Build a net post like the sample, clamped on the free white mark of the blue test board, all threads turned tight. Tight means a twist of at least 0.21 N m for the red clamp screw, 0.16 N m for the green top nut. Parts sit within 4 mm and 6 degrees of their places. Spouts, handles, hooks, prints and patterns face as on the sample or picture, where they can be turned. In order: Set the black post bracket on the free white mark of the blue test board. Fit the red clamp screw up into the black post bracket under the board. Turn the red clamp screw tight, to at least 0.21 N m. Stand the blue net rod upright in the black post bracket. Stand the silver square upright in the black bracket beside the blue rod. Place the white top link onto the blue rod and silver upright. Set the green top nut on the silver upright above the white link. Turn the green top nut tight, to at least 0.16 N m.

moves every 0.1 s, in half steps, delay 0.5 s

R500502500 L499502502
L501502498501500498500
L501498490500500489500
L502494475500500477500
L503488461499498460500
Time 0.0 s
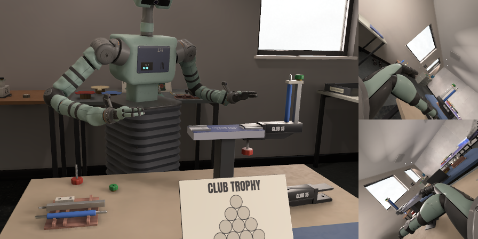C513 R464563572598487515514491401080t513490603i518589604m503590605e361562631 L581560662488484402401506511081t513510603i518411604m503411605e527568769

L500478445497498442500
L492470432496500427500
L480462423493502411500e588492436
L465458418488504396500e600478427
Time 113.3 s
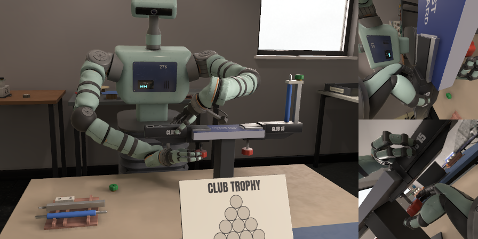C513 R517590524598486489487486402053t513506605i517572605m503572605e415568550 L498569521435575488518500402034t512488604i517441605m502441605e564533565

R409502464508492539500t500510500i500496500m500495500
R408498455511494542500t500504500i500495500m500495500
R407494450511496542500t500503500i500496500m500495500
R408490449509496539500i500498500m500499500
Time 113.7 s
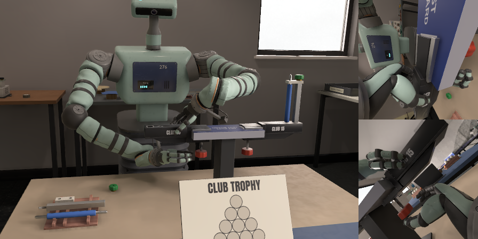C513 R505592523599493490489487401053t513506605i517572605m503572605e401562547 L498569521435575488518500402034t512488604i517441605m502441605e564533565

R410488447508494537500t500512498i500493499m500497499e455402507
R413488446506496536500t500501500i500499500m501500500e464412511
R414488444504498535500t500510498i500492498m500495499e469426515
R415488440501496532500t500497500i500502500m500499500e475442517
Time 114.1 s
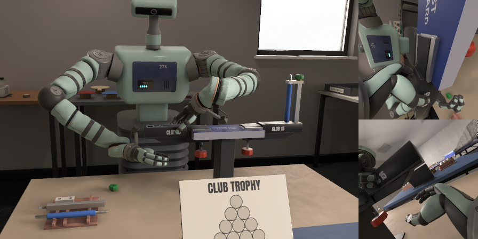C513 R485593515597522495496492400039t513514605i517565606m503566605e384540544 L498569521435575488518500402034t512488604i517441605m502441605e564533565

R416488439500496530500e476460519
R419492440498496529500m500501501
R423498441495494526500
R429508443491492525500
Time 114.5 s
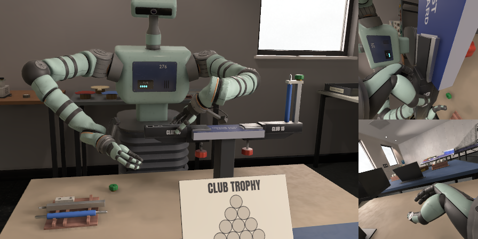C513 R465591502588548499501497400030t513519604i517561605m504563605e375522547 L498569521435575488518500402034t512488604i517441605m502441605e564533565

R431518444488494523500
R434532447483494519500
R444544455479492518500
R458554464478492515500
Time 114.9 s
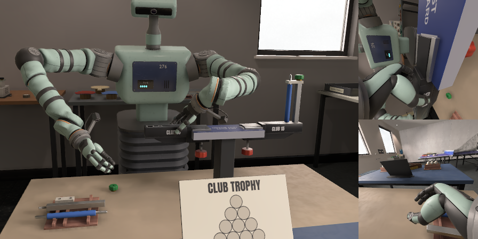C513 R446589488575566502505497400032t513518604i517562605m503562605e369519552 L498569521435575488518500402034t512488604i517441605m502441605e564533566

R469556472479492512500
R483546483485494507500
R494530494490498505500
R501514498493500502500
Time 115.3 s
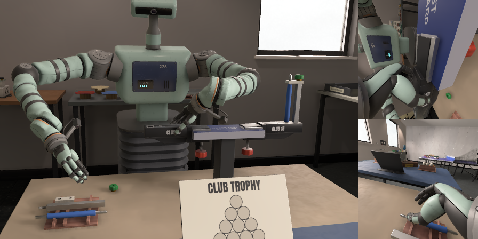C513 R430595476563578499512489401032t513517604i517562605m503562605e364540558 L498569521435575488518500402034t512488604i517441605m502441605e564533566

hold
R503500503
hold
hold
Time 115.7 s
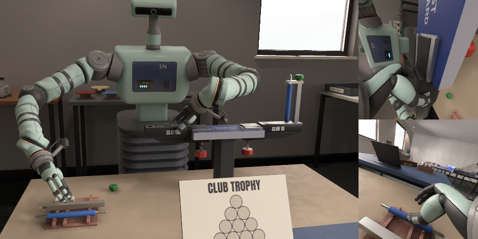C513 R423606470557582492518478404032t513517604i517562605m503562605e368554560 L498569521435575488518500402034t512488604i517441605m502441605e564533566

hold
hold
hold
R503498503
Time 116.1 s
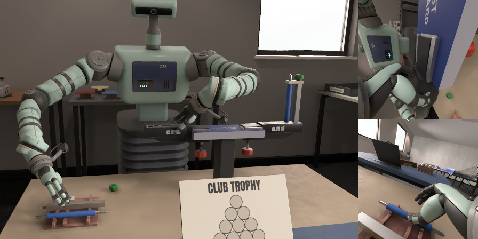C513 R423607469557582490518476405032t513517604i517562605m503562605e368555561 L498569521435575488518500402034t512488604i517441605m502441605e564533566

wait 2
R504506501
R506514502
R508526503
R510534501499498502500t500502500i500498500m500497500
R511534500t500504501i500496501m500496500
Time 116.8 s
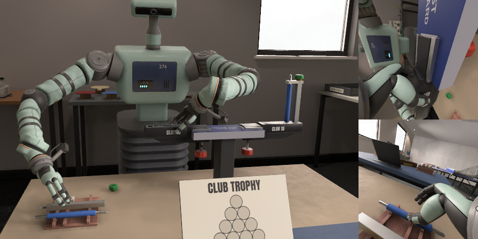C513 R423607469557582490518476405032t513517604i517562605m503562605e368555561 L498569521435575488518500402034t512488604i517441605m502441605e564533566

R510528501500500500500m500496500
R508520503t500504500i500498500m500498500
R506512502t500502500i500496500m500498500
Rt500505500i500493500m500495500
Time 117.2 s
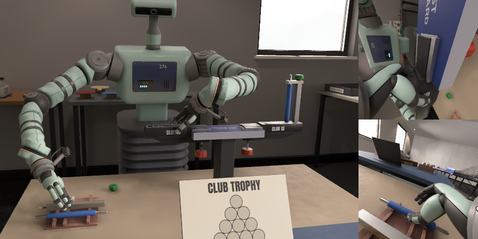C513 R425612469557582491519476405032t513517604i517562605m503562605e371559561 L498569521435575488518500402034t512488604i517441605m502441605e564533566

Rm500495500
Rt499505500i500493500m500495500
Rt499505500i500493500m500494500
Rt500501500i500497500m500495500
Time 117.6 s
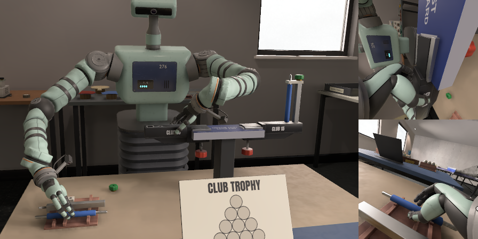C513 R426617469557582491519476405024t513522605i517558606m503558605e375563561 L498569521435575488518500402034t512488604i517441605m502441605e564533565

Ri500498499m500494500
Rt500506498i500493498m500499499
Rt500511497i500491498m500499499
R501496503t501515496i500489497m500498498 Li500521493m502512495
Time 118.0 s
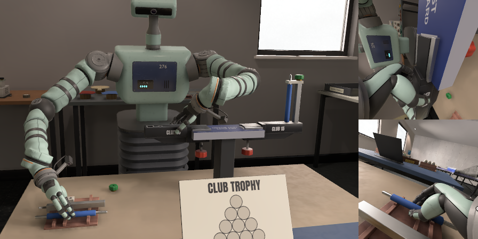C513 R426617469557582491519476405013t513526605i517551607m503552606e375563560 L498569521435575488518500402034t512488604i517441605m502441605e564533566

R501492503
R501482503i499489496m500497498e490480492
R501472504e486472491
R501464504e484468492
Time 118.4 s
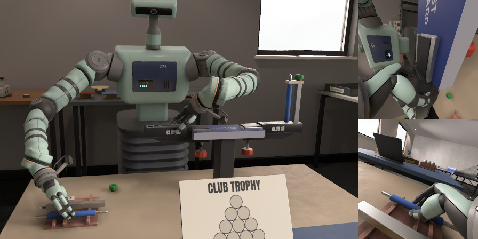C513 R426617469557582491519476405011t513525605i518550606m503550606e375563560 L498569521435575488518500402034t512488604i517441605m502441605e564533565

R501458503
R503464503
R503476503
R501488503
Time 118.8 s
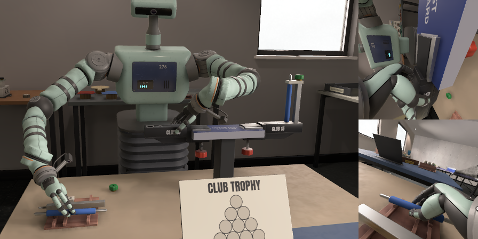C513 R426613469557582491519476405011t512526605i518549606m503550605e372559560 L497569521435575488518500402034t512488604i518441605m504441605e564533565

R501496503
hold
hold
R509488503495496502500
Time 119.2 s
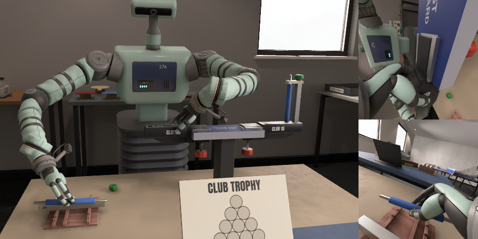C513 R426606469557582491519476405011t512526605i518549606m503550605e369553559 L497569521435575488518500402034t512488605i518441605m504441605e564533565

R518474504488490504500
R528456506480482508500 Lt503465489
R539440510473474512500
R550424513466466513500t503514496
R557414518461462516500
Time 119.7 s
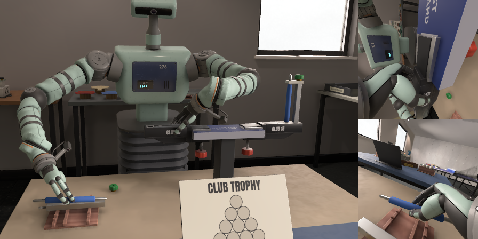C513 R426605469557582491519476405011t512526605i518549606m503550605e369553559 L497569521435575488518500402034t512488605i518441605m504441605e564533565

R560412521457460514500e503490491
R559412525457460514500e506490489
R559412531459460515500
R557412537459460515500
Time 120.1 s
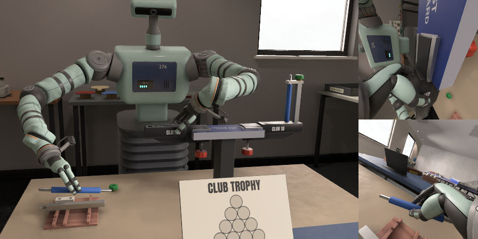C513 R433594470553584485536462415011t512526605i518549606m503550605e368551559 L497569521435575488518500402034t512488605i518441605m504441605e564533565

R558416541459462513500
R556416545459462513500
R555418549461462514500
R555422553461462516500
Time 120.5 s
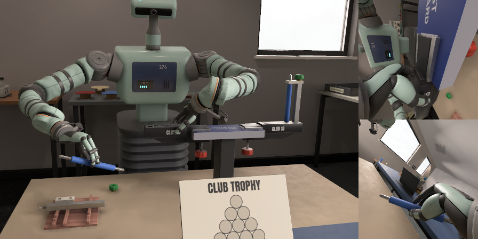C513 R445575474549583473563445445011t512526605i518549606m503550605e368548558 L497569521435575488518500402034t513488605i518441605m504441605e564533565

R555426560461462516500e516472478
R554428564461462514500e516468478 Lt504465489
R553434567461462516500e521472478
R553442572459462515500e525474477
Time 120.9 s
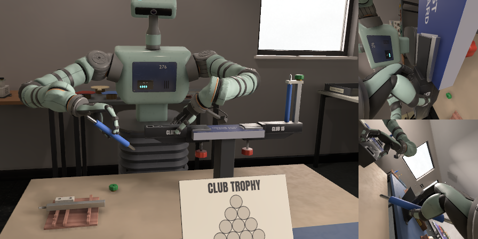C513 R457556482549578462580442485011t512526605i518549606m503550605e370546555 L497569521435575488518500402034t513488605i518441605m504441605e564533565

R554456576461460516500t504514496m501497499e528478476
R552474575462460516500
R546498569465464515500
R539516558470468513500
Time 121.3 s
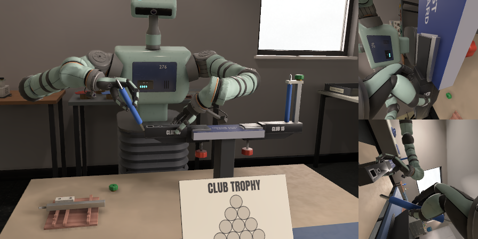C513 R468540495553571453585454525011t512526605i518549606m503550605e373539551 L497569521435575488518500402034t513488605i518441605m504441605e564533565

R530530542478474509500
R518534527487484508500
R509526516494492504500
R504514508
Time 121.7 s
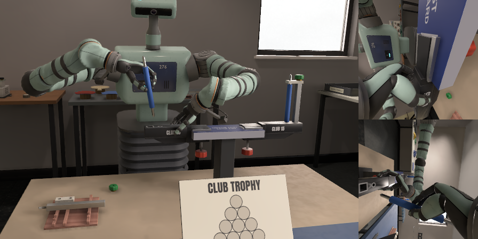C513 R480531510559563449576477560011t513526605i518549606m504550605e378536547 L497569521435575488518500402034t513488605i518441605m504441605e564533565

R501508503
R501504503
hold
hold
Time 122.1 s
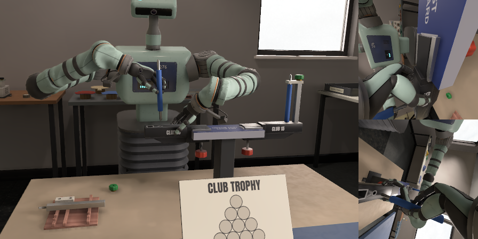C513 R485537518563559450566492574011t514526605i518549606m504549605e381539546 L497569521435575488518500402034t513488605i518441605m504441605e564533565

R503504503497500503500
R503506503494500504500
R503508503494500504500
R503510503495500502500
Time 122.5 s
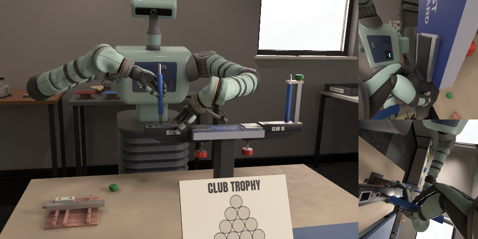C513 R485539518563559450566492575011t514526605i518549606m504549605e381540546 L497569521435575488518500402034t513488605i518441605m504441605e564533565

R503510503497500501500
R503510503
Rt502514496m500498500
R501504504
